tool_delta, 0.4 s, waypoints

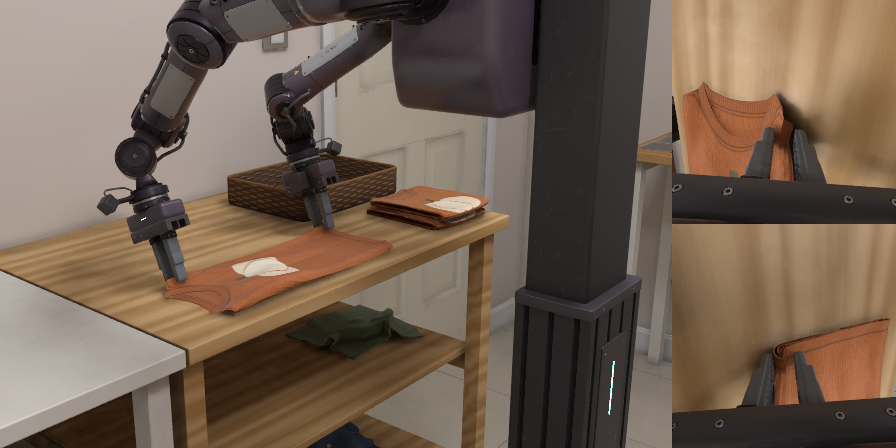R -29 495 1654, 27 93 -24, 70 -36 -61, 20. L -276 496 1358, 31 91 -26, -69 41 60, 19. Base. Camera 1341, 0 29 96, 100 1 0

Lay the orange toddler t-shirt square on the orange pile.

R500493481515500500500 L501506481484501500501 B500500500
